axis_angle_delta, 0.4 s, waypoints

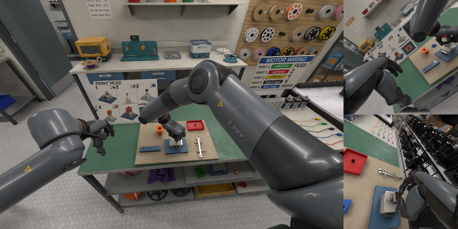R 566 -143 103, 0 0 -100, -59 -81 0, 0, tips 17 33 107, 25 54 109, 6 45 64, -14 43 56. L 482 158 262, 0 0 -100, -99 15 0, 69, tips 17 -4 124, 27 -89 125, 6 -90 125, -13 -40 66. Camera 133 -19 668, 73 -17 -66, -22 -98 0

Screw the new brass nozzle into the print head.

right position: 0.0 0.1 0.0; rotation: -0.01 0.02 -1.00 3.9; gripper: 0.0; thumb: 0.1 0.7 -0.3; index: -0.1 -0.7 -0.4; middle: 0.0 0.0 0.0; ring: 0.0 0.0 0.0
left position: 0.0 0.0 0.0; rotation: -0.91 -0.37 -0.20 0.1; gripper: 6.9; thumb: 0.0 0.1 0.0; index: 0.0 0.0 0.0; middle: 0.0 0.0 0.0; ring: 0.0 0.0 0.0
